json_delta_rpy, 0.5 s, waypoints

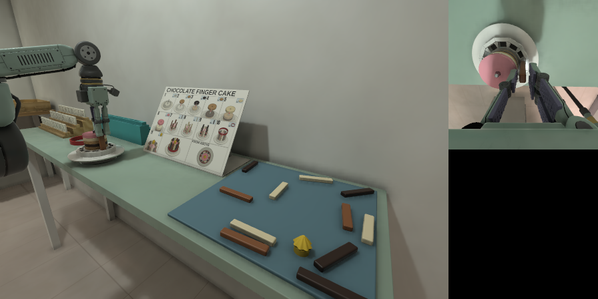R 603 188 122, 0 0 -100, -24 -97 0, 22. Base. Camera 82 -474 295, 89 33 -32, 35 -94 2

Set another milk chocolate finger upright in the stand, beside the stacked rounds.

{"arm": {"position": {"x": -0.9, "y": -6.1, "z": 40.4}, "rotation": {"roll": -0.1, "pitch": 0.0, "yaw": -1.0}, "grip": 0.28}, "base": {"forward": -0.1, "left": -0.1, "turn_left": 0.0}}
